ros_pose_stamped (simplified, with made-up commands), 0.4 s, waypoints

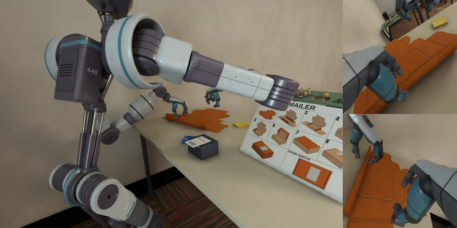R 739 -206 154, 8 12 -99, 59 80 14, 34, tips 24 21 139, 23 96 141, 8 54 93. L 680 18 81, 11 -9 -99, -87 48 -14, 44, tips 21 -25 153, 30 -89 155, 6 -90 155. Base. Camera -433 -581 481, 82 50 -29, 50 -86 -9
right_pose: {position: {x: 0.7388, y: -0.2057, z: 0.1538}, orientation: {x: 0.310, y: 0.948, z: 0.069, w: 0.021}}
right_gripper: {position: 0.0335}
right_thumb: {thumb_x: 0.0237, thumb_y: 0.0211, thumb_z: 0.1385}
right_index: {index_x: 0.0232, index_y: 0.0957, index_z: 0.1405}
right_middle: {middle_x: 0.0084, middle_y: 0.0544, middle_z: 0.0928}
left_pose: {position: {x: 0.6797, y: 0.0184, z: 0.0809}, orientation: {x: -0.506, y: 0.859, z: -0.065, w: 0.025}}
left_gripper: {position: 0.0441}
left_thumb: {thumb_x: 0.0212, thumb_y: -0.0252, thumb_z: 0.1535}
left_index: {index_x: 0.0298, index_y: -0.0892, index_z: 0.1546}
left_middle: {middle_x: 0.0060, middle_y: -0.0901, middle_z: 0.1546}
base: {forward: 0.0000, left: 0.0000, turn_left: 0.000}

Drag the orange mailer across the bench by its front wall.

right_pose: {position: {x: 0.7391, y: -0.2057, z: 0.1506}, orientation: {x: 0.311, y: 0.948, z: 0.068, w: 0.019}}
right_gripper: {position: 0.0337}
right_thumb: {thumb_x: 0.0239, thumb_y: 0.0210, thumb_z: 0.1384}
right_index: {index_x: 0.0234, index_y: 0.0955, index_z: 0.1402}
right_middle: {middle_x: 0.0084, middle_y: 0.0543, middle_z: 0.0933}
left_pose: {position: {x: 0.6817, y: 0.0170, z: 0.0326}, orientation: {x: -0.591, y: 0.803, z: -0.070, w: 0.034}}
left_gripper: {position: 0.0285}
left_thumb: {thumb_x: 0.0218, thumb_y: -0.0390, thumb_z: 0.1510}
left_index: {index_x: 0.0298, index_y: -0.0797, index_z: 0.1526}
left_middle: {middle_x: 0.0060, middle_y: -0.0837, middle_z: 0.1531}
